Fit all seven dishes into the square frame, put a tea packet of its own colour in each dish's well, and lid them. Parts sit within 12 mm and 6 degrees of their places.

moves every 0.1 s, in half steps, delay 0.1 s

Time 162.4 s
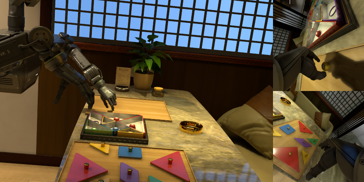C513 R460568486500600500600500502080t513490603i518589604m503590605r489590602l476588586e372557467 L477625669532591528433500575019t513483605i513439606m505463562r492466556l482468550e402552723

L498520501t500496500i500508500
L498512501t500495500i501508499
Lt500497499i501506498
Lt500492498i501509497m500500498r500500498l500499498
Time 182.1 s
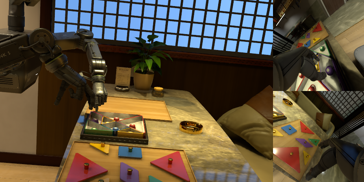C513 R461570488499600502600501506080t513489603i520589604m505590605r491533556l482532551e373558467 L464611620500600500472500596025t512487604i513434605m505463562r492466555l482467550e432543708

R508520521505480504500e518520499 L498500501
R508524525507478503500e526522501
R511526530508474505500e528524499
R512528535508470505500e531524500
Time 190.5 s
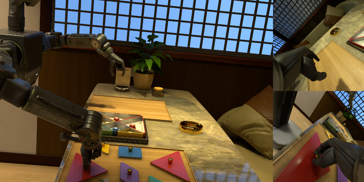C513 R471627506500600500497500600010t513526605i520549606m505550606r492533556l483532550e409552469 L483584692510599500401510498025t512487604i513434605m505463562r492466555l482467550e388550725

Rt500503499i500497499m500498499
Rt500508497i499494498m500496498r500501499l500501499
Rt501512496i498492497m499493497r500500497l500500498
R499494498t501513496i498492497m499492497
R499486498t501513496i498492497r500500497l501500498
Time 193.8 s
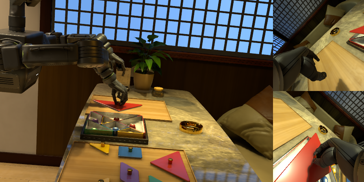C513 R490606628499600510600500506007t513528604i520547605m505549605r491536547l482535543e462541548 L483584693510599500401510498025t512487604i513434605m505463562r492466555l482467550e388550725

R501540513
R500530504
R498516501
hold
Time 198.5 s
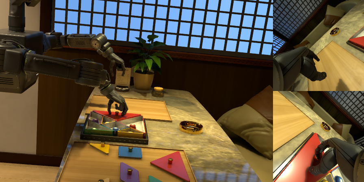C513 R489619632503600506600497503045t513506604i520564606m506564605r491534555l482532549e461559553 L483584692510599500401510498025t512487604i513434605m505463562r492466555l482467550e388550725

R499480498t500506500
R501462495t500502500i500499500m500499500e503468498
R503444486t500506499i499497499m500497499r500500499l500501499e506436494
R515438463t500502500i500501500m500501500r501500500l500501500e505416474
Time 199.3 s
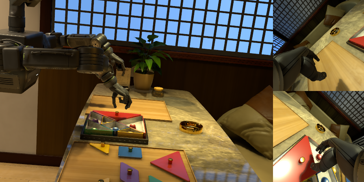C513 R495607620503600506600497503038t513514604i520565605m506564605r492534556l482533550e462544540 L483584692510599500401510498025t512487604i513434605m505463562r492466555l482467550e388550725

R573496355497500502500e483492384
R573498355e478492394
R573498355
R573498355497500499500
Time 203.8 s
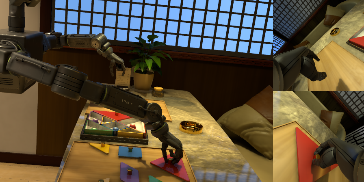C513 R543627530500600500600500503009t513526604i520548606m505548605r491533555l482533549e453558506 L483584692510599500401510498025t512487604i513434605m505463562r492466555l482467550e388550725

R496468498t501513496r500500497l501500498e500478496
R497446499l501500498
R497422499r500500498
R496406505r500500498l500500498
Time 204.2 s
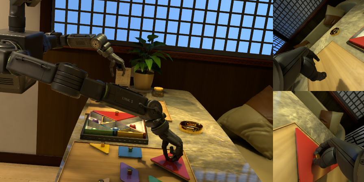C513 R543622530500600500600500503007t513528604i521547605m504548605r492533552l482533547e452554504 L483584692510599500401510498025t512487604i513434605m505463562r492466555l482467550e388550725

R487400524502500499500
R476404552i498493498r500500498l500500498
R460430585501500497500e497454499
R452456609500500496500e506460513
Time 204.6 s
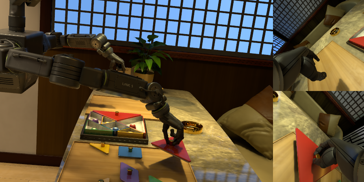C513 R541606535501600500600499503007t513528604i520547605m504548605r492533550l482533545e451546501 L483584692510599500401510498025t512487604i513434605m505463562r492466555l482467550e388550725

R445480625500500496500r500501499l500501499e512474523
R442492631500500496500e518484534
R443498633501500495500e524492544
R442498631e527492552
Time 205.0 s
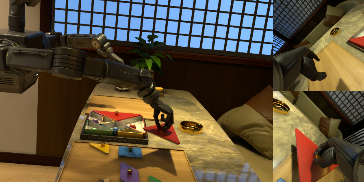C513 R532602556504600500600496502007t513528604i520547605m504548605r492534548l482534544e453542506 L483584692510599500401510498025t512487604i513434605m505463562r492466555l482467550e388550725

R442498631502498496500r500501499l500501499e529494560
R440498632500498496500e529496567
R442498631500498496500e529500574
R442498631501500495500e529500586
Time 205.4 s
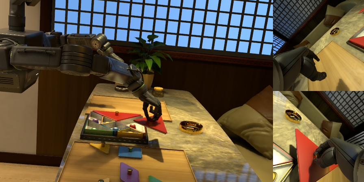C513 R523603578506600500600494503007t513528604i520547605m504548605r492535548l481535543e458541517 L483584692510599500401510498025t512487604i513434605m505463562r492466555l482467550e388550725

R442500631i498493497r500501499e526500592
R442502629501500495500e523502599
R447510617
R456520597500498496500
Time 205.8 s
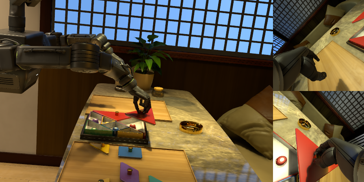C513 R514603601509600500600491503007t513528604i520547605m504548605r492536547l481535543e462541532 L483584692510599500401510498025t512487604i513434605m505463562r492466555l482467550e388550725

R470532565
R481542535
R491538512502500499500
R495528503
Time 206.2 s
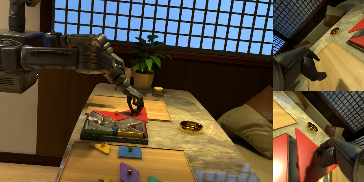C513 R509609612510599500599490503007t513528604i520547605m504548605r492536547l481535543e463546540 L483584692510599500401510498025t512487604i513434605m505463562r492466555l482467550e388550725

R497514499
hold
hold
hold
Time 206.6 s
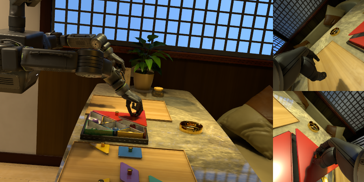C513 R509612612510599500599490503007t513528604i520547605m504548605r492536547l481535543e463547540 L483584692510599500401510498025t512487604i513434605m505463562r492466555l482467550e388550725

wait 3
R498496497
hold
Rt500512496m501494498
hold
hold
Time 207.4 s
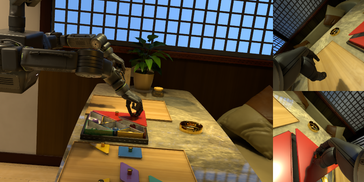C513 R509612612510599500599490503007t513528604i520547605m505549605r492536547l481535543e463547540 L483584692510599500401510498025t512487604i513434605m505463562r492466555l482467550e388550725

R498512504502500499500
R497526511502498499500e500514512
R497532511e501518518
R497524507502498499500e500514512
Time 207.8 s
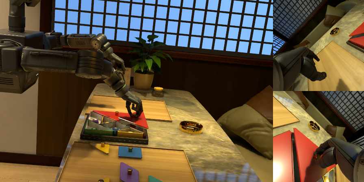C513 R509615613511599501599489504008t512528604i520547605m506549606r492536547l481535543e463549542 L483584692510599500401510498025t512487604i513434605m505463562r492466555l482467550e388550725

R489514502e500506504
R485506498
R486502497501500502500
R492504498500500504500
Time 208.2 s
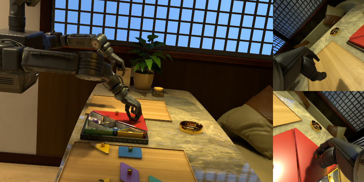C513 R507617614511599502599489504007t512528604i520547605m506549606r492536547l481535543e463550542 L483584692510599500401510498025t512487604i513434605m505463562r492466555l482467550e388550725

R497504499501500506500
R497504499501500506500t501511496m499492496
R497502499500500504500
hold
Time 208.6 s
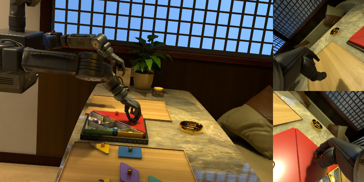C513 R507619614508600502600492504007t512528604i520547605m506549606r492536547l481535543e463550542 L483584692510599500401510498025t512487604i513434605m505463562r492466555l482467550e388550725

R497500499
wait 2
Rt501506499i499496499m500496499
Rt500501500i500501500m500500501
Rt500499500m500501500
Rt500498500i500501500m500501500
Rt500497500i500502500m500502499
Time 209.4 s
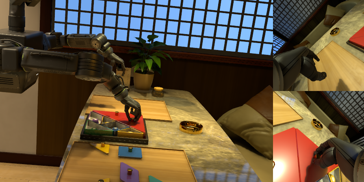C513 R507619614507600502600493504010t512527604i520549606m506551606r492536547l481535543e463550542 L483584692510599500401510498025t512487604i513434605m505463562r492466555l482467550e388550725

Rt500496500i500503500m500503499
Rt500489500i500511500m500511499r500500502l500499503
Rt500482501i500514500m500513500r500499503
Rt500481500r500498506l501498505
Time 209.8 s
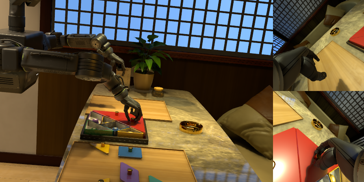C513 R507619614507600502600493504027t512520604i520559606m506561605r492535549l481534545e463550542 L483584692510599500401510498025t512487604i513434605m505463562r492466555l482467550e388550725

Rt500484500l500500503
Rt500488500m500501500l500500501
Rr500500502l500500501
Rt500495500r500500503l501499503
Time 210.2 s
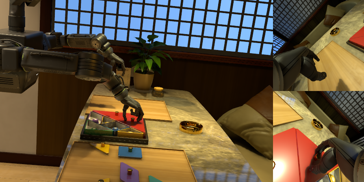C513 R507618614507600502600493504045t513507604i520565606m506565605r492534553l482534548e463550542 L483584692510599500401510498025t512487604i513434605m505463562r492466555l482467550e388550725

Rt500497500
Rt500499501l500500501
Rt500501501
Rt500502501
Rt500502500
Rt500503500
Rt500504500
Rt500505500
Rt500506500
Rt500506500
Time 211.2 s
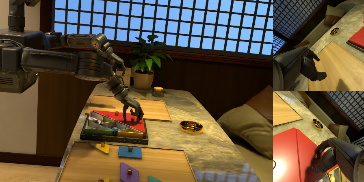C513 R507618614506600502600493504043t513509605i520565606m506565605r492534556l482533550e463550542 L483584692510599500401510498025t512487604i513434605m505463562r492466555l482467550e388550725

Rt500507500
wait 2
Rt500505499
R501500497t500505499
R501494497
R499484498
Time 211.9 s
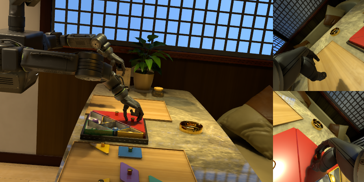C513 R507618614507600502600493504037t513515604i520565606m506565605r492534556l482533550e463550542 L483584692510599500401510498025t512487604i513434605m505463562r492466555l482467550e388550725

R497466495t500500501
R497448488t500499501
R497442464
R500450430499500503500t500499500e492462432
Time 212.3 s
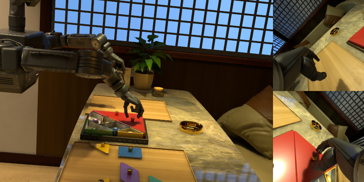C513 R507611612507600502600493504037t513515605i520565606m506565605r492534556l482533550e463547539 L483584692510599500401510498025t512487604i513434605m505463562r492466555l482467550e388550725

R498466396e485468406
R498482370499502505500e476476388
R495490358e468484382
R497496352499502505500e458492378
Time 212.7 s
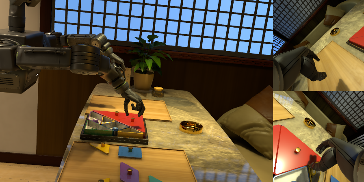C513 R507607593505600502600495504038t513514605i520565606m506565605r492534556l482533550e459542521 L483584692510599500401510498025t512487604i513434605m505463562r492466555l482467550e388550725

R497498352e451492385
R497500352499502505500e443496387
R497504352e437496396
R497508352499502505500
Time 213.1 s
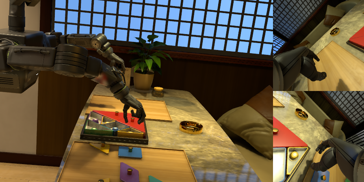C513 R507607568503600501600497503038t513514605i520565606m506565605r492534556l482533550e450541501 L483584692510599500401510498025t512487604i513434605m505463562r492466555l482467550e388550725

R495522369498500504500
R495542400498500504500
R497556437
R499562468
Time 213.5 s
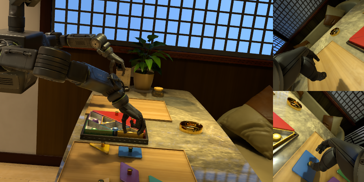C513 R507613549500600500600500503038t513514605i520565606m506565605r492534556l482533550e441544490 L483583692510599500401510498025t512487604i513434605m505463562r492466555l482467550e388550725

R499552487
R498540497
R497524499
R497512499
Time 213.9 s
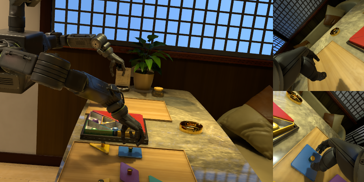C513 R507621548500600500600500503038t513514605i520565606m506565605r492534556l482533550e442548490 L483584692510599500401510498025t512487604i513434605m505463562r492466555l482467550e388550725

hold
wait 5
R498498501
hold
hold
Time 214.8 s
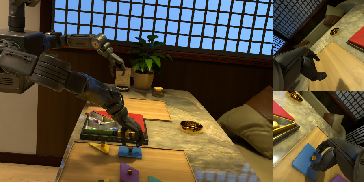C513 R507621548500600500600500503038t513514605i520565606m506565605r492534556l482533550e442548490 L483584692510599500401510498025t512487604i513434605m505463562r492466555l482467550e388550725

hold
R498508501t500503500i500497500m500497500
R499518503t500505500i500495500m500495500e507502508
R499526503501500502500t500505500i500494500m500495500
R500526500t500505500i500494500m500495500
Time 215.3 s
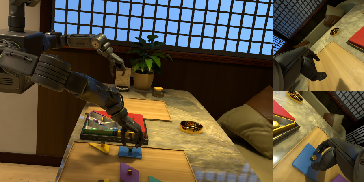C513 R507623548500600500600500503031t513517605i520561606m506561605r492534556l482533550e443549491 L483584692510599500401510498025t512487604i513434605m505463562r492466555l482467550e388550725

R499520498t500504500i500494500m500495500
R499514498t500504500i500494500m500495500
R497508499t500505500i500494500m500494500
Rt500505500i500494500m500494500
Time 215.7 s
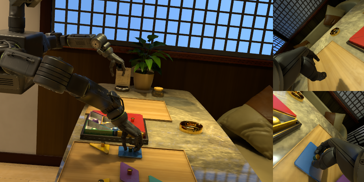C513 R507627549499600500600501503019t513522605i520553606m506555605r492534556l482533550e443550492 L483584692510599500401510498025t512487604i513434605m505463562r492466555l482467550e388550725

Rt500505500i500494500m500494500
Rt500505500m500495500
Rt500503499i500498499m500499499
Rt500508497i499497498m499497498r500500498l501500499
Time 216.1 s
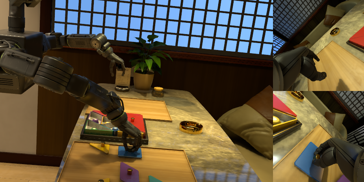C513 R507627549500600500600500503010t513526605i520548605m506550605r492534556l482533550e443550492 L483584692510599500401510498025t512487604i513434605m505463562r492466555l482467550e388550725

Rt501513496i499495498m499495497l501500498
R499500498t501513496i499495498m500494497r500500497
R499494498t501513496i499494498m500493497l500500498
R499486498r500500498l500500498
R499468498r500500498l500500498
R497450499r500500498l500500498
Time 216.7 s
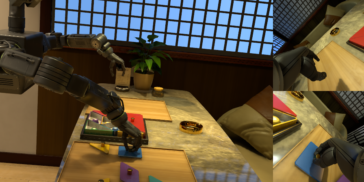C513 R507626549499600500600501503007t513528604i520547605m505549605r492533552l482533546e443549491 L483584692510599500401510498025t512487604i513434605m505463562r492466555l482467550e388550725

R497428499
R498410504500498500500r500500498l500501498e488452491
R491404524500488500500
R483410550501476502500
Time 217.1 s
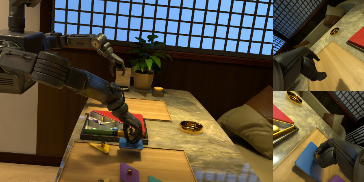C513 R507614549500600500600500503007t513528604i520547605m505549605r492533550l482534544e441543490 L483584692510599500401510498025t512487604i513434605m505463562r492466555l482467550e388551725

R472434585502460503500r500501498l500501499
R466460610503448505500
R460482627504442507500e540482551
R459494633504438507500
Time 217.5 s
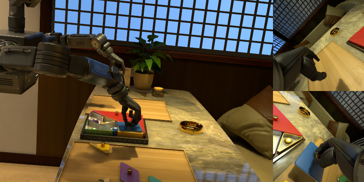C513 R502603563498600501597502526007t513528604i520547605m505549605r492534548l482535543e444538494 L483584692510599500401510498025t512487604i513434605m505463562r492466555l482467550e388550725

R457500634504438507500r499501499
R458504631504438507500
R462512619502444508500e545504573
R467518604501452506500
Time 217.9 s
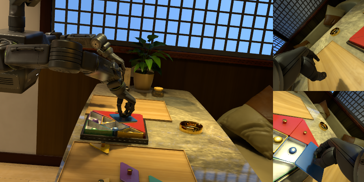C513 R495604585493600501581505558007t513528604i520547605m505549605r491535547l482535543e452538506 L483584692510599500401510498025t512487604i513434605m505463562r492466555l482467550e388550725

R477532570502466503500
R484540540
R492538514503492501500
R497528502
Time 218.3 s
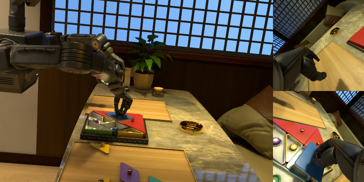C513 R492609597491600499569507572007t513528604i520547605m505549605r491535547l482535543e456541513 L483584693510599500401510498025t512487604i513434605m505463562r492466555l482467550e388550725

hold
R497506499
hold
hold
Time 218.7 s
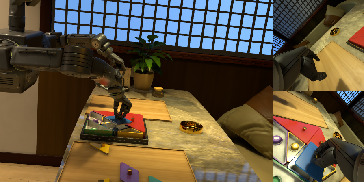C513 R492612597490600500568507573007t513528604i520547605m505549605r491535547l482535543e456542513 L483584692510599500401510498025t512487604i513434605m505463562r492466555l482467550e388550725

hold
R485512498500498500500
R473524498
R475528497503498501500
R485524498
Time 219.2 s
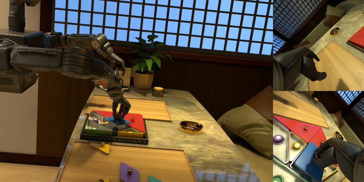C513 R489614597490600500568507573007t513528604i520547605m505549605r491535547l482535543e456544512 L483584692510599500401510498025t512487604i513434605m505463562r492466555l482467550e388550725

R498514497
R508508498
R506506499499500494500e502500503
R501506497500500488500e500498500
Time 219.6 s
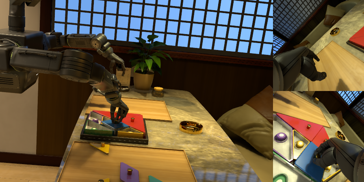C513 R489617597490599501567506574007t513528604i520547605m505549605r491535547l482535543e456546512 L483584692510599500401510498025t512487604i513434605m505463562r492466555l482467550e388550725

R495506499500500484500
R492508498501500486500
R495504499501500490500
hold
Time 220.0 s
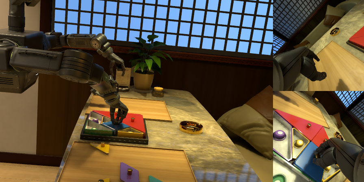C513 R489619597498600501568501574007t513528604i520547605m505549605r491535547l482535543e456547512 L483584692510599500401510498025t512487604i513434605m505463562r492466555l482467550e388550725

hold
hold
hold
Rt500507498i499497499m500497499
Rt499500500i500499500m500499500
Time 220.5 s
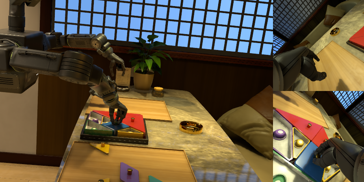C513 R489619597499600501568500574007t513528604i520547605m505549605r491535547l482535543e456547511 L483584692510599500401510498025t512487604i513434605m505463562r492466555l482467550e388550725

Rt500499500i500501500m500501500
Rt500498500i500502500m500502500
Rt500498500i500503500m500503500
Rt500497500i500503500m500503500
Rt500491500i500510500m500509500r500499503l500499502
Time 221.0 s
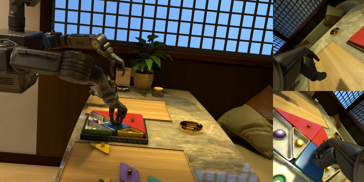C513 R489619597499600501568500574013t513525604i520550605m505552605r491535547l482535543e456547511 L483584692510599500401510498025t512487604i513434605m505463562r492466555l482467550e388550725

Rt500485500i500514500m500512500
Rt500484499m500510500r500499506l500498505
Rt500488499m500506500l500499503
Rt500498500m500504500r500499503l500500503
